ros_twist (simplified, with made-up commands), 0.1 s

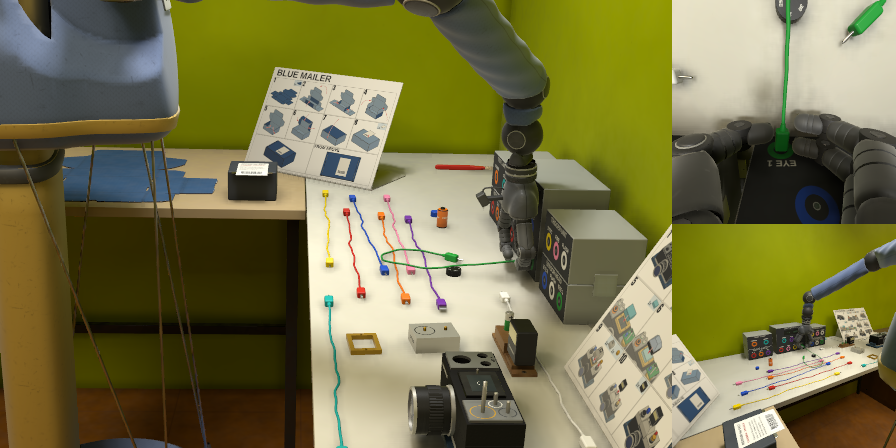R 820 -324 27, 9 6 -99, 18 98 7, 21, tips 0 -23 159, 15 20 160, -15 21 160. Base. Camera 90 -1874 640, 21 93 -31, 98 -22 3

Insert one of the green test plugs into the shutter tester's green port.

twist: {linear: {x: 0.000, y: 0.000, z: 0.000}, angular: {x: 0.00, y: 0.00, z: 0.00}}
gripper: {position: 0.024}
thumb: {thumb_x: 0.000, thumb_y: 0.016, thumb_z: -0.013}
index: {index_x: 0.000, index_y: -0.016, index_z: -0.003}
middle: {middle_x: 0.000, middle_y: -0.009, middle_z: -0.005}
cmd_vel: {linear: {x: 0.000, y: 0.000}, angular: {z: 0.00}}
